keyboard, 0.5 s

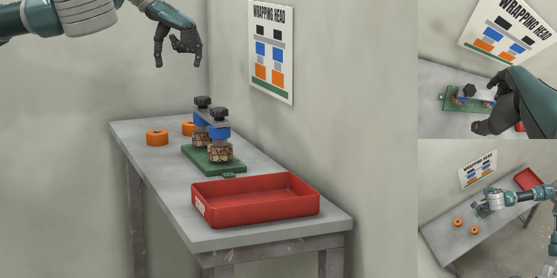R -72 237 1524, 0 100 0, 100 0 -8, 48, tips 15 2 124, 15 85 126, 6 44 75, -10 40 66, -21 39 60. Base. Camera 455, -1 26 96, 100 3 0

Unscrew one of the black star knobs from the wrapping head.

> d43 f52 w10 e7 x31 thumb 1 22 -2 index 2 -23 -4 middle 0 0 -3 ring 0 0 -2 little -1 1 -2
